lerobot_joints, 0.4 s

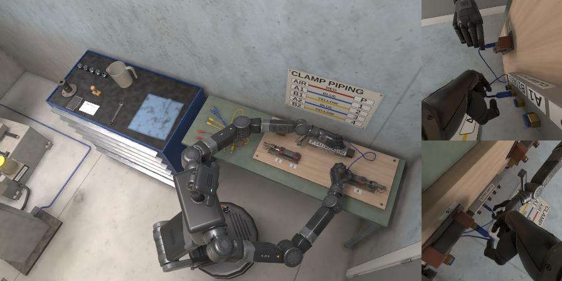R joints 65 20 -47 63 105 -27 -146, 756 -52 103, 97 22 -6, -22 97 -8, 8, tips 18 31 106, 18 63 107, 6 43 74, -10 40 66, -21 39 60. L joints 83 22 -74 51 108 -20 -99, 798 102 92, 88 -1 -47, -9 98 -18, 9, tips 17 -30 106, 18 -64 107, 6 -44 74, -10 -40 66, -22 -40 59. Torso joints 233. Base. Camera 156 -468 1594, 0 49 -87, 94 -30 -16
{"right_j1.pos": 65.2, "right_j2.pos": 19.9, "right_j3.pos": -47.3, "right_j4.pos": 62.6, "right_j5.pos": 104.8, "right_j6.pos": -27.3, "right_j7.pos": -145.5, "right_grip.pos": 8, "right_thumb_x.pos": 17.7, "right_thumb_y.pos": 30.7, "right_thumb_z.pos": 106.4, "right_index_x.pos": 18.2, "right_index_y.pos": 63.1, "right_index_z.pos": 107.5, "right_middle_x.pos": 6.4, "right_middle_y.pos": 43.4, "right_middle_z.pos": 74.0, "right_ring_x.pos": -9.7, "right_ring_y.pos": 40.0, "right_ring_z.pos": 65.8, "right_little_x.pos": -21.3, "right_little_y.pos": 39.4, "right_little_z.pos": 59.6, "left_j1.pos": 83.0, "left_j2.pos": 22.2, "left_j3.pos": -74.1, "left_j4.pos": 51.0, "left_j5.pos": 107.8, "left_j6.pos": -19.8, "left_j7.pos": -98.9, "left_grip.pos": 10, "left_thumb_x.pos": 17.2, "left_thumb_y.pos": -29.6, "left_thumb_z.pos": 106.3, "left_index_x.pos": 17.6, "left_index_y.pos": -64.4, "left_index_z.pos": 107.4, "left_middle_x.pos": 6.0, "left_middle_y.pos": -43.7, "left_middle_z.pos": 73.9, "left_ring_x.pos": -10.1, "left_ring_y.pos": -40.3, "left_ring_z.pos": 65.8, "left_little_x.pos": -21.6, "left_little_y.pos": -39.5, "left_little_z.pos": 58.6, "t1.pos": 233.3, "forward.pos": 0.0, "left.pos": 0.0, "turn_left.pos": 0.0}

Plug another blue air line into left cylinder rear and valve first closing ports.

{"right_j1.pos": 66.9, "right_j2.pos": 26.1, "right_j3.pos": -51.7, "right_j4.pos": 72.5, "right_j5.pos": 99.1, "right_j6.pos": -24.8, "right_j7.pos": -131.9, "right_grip.pos": 8, "right_thumb_x.pos": 17.7, "right_thumb_y.pos": 30.1, "right_thumb_z.pos": 106.6, "right_index_x.pos": 18.2, "right_index_y.pos": 63.2, "right_index_z.pos": 107.4, "right_middle_x.pos": 6.4, "right_middle_y.pos": 43.4, "right_middle_z.pos": 74.1, "right_ring_x.pos": -9.8, "right_ring_y.pos": 39.9, "right_ring_z.pos": 65.8, "right_little_x.pos": -21.1, "right_little_y.pos": 39.6, "right_little_z.pos": 59.4, "left_j1.pos": 88.7, "left_j2.pos": 28.4, "left_j3.pos": -83.3, "left_j4.pos": 62.4, "left_j5.pos": 100.1, "left_j6.pos": -16.4, "left_j7.pos": -81.3, "left_grip.pos": 11, "left_thumb_x.pos": 17.5, "left_thumb_y.pos": -28.5, "left_thumb_z.pos": 106.5, "left_index_x.pos": 17.6, "left_index_y.pos": -65.3, "left_index_z.pos": 107.3, "left_middle_x.pos": 6.1, "left_middle_y.pos": -44.1, "left_middle_z.pos": 74.1, "left_ring_x.pos": -10.1, "left_ring_y.pos": -40.6, "left_ring_z.pos": 65.8, "left_little_x.pos": -21.4, "left_little_y.pos": -39.6, "left_little_z.pos": 59.2, "t1.pos": 233.3, "forward.pos": 0.0, "left.pos": 0.0, "turn_left.pos": 0.0}
